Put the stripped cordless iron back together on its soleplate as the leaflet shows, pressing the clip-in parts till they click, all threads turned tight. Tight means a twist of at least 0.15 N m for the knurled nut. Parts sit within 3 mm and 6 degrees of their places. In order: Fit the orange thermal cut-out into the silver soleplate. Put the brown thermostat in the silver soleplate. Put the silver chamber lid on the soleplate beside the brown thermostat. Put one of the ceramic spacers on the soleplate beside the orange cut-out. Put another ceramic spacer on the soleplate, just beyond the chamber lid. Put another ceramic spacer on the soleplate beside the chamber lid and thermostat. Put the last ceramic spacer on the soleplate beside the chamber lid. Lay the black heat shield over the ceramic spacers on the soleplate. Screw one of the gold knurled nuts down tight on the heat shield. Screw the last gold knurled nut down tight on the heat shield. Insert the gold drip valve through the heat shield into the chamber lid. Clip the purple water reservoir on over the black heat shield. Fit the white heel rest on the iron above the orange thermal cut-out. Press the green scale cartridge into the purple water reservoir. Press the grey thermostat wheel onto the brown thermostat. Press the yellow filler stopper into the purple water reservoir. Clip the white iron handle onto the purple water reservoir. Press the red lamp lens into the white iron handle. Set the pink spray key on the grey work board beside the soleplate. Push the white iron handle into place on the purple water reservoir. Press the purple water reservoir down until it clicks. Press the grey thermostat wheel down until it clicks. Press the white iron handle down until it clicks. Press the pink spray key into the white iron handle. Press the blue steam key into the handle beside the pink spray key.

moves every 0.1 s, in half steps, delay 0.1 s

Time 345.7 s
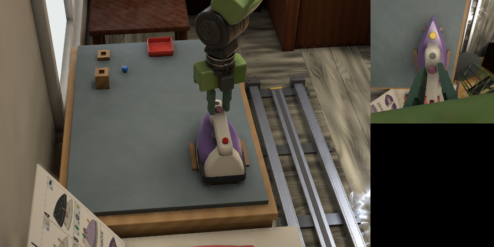C541 R519737529500600499594500535026e571577492

R494462507
R482452525
R459460552
R442476573
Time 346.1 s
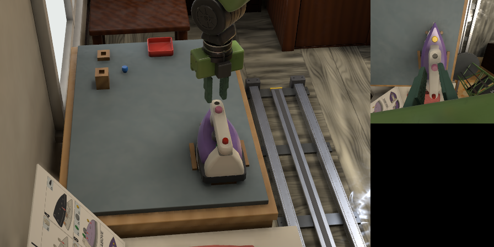C541 R515728535500600499594500535026e574575492

R438484579
R439488580503500501503
R437494581
R437496581
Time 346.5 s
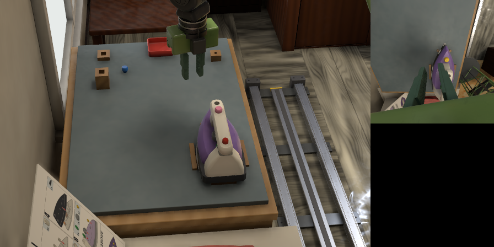C541 R501725553500600500594500535029e566582501

R437500581
R437500581
R437500581
R437504581
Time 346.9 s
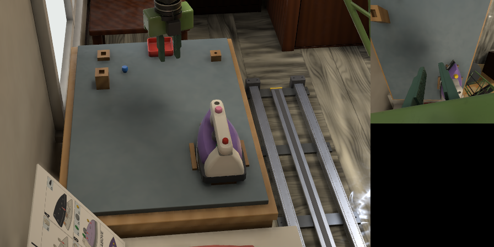C541 R487725571500600500594500535029e557591512

R438508579
R438514579
R438518579
R440528578500502500500
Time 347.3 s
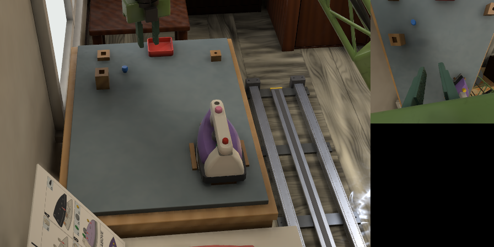C541 R473728589500600500594500535029e547604524

R442538574
R445552569
R452564562
R462578549
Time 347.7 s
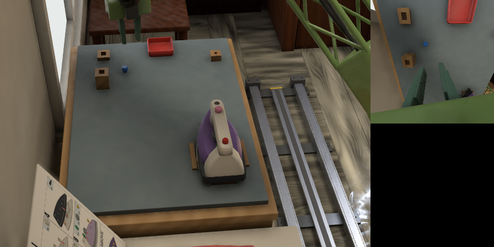C541 R461738604501600499594499534029e536621536

R474588535
R483580520
R493560509
R499536503
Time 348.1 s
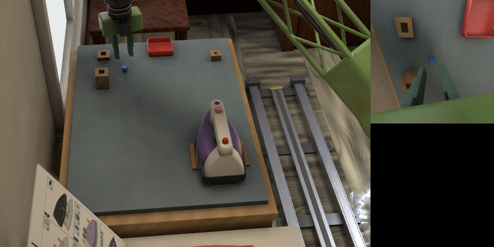C541 R457755610501600500594500534029e530633543

R500520500501500502500
R500510500
hold
hold
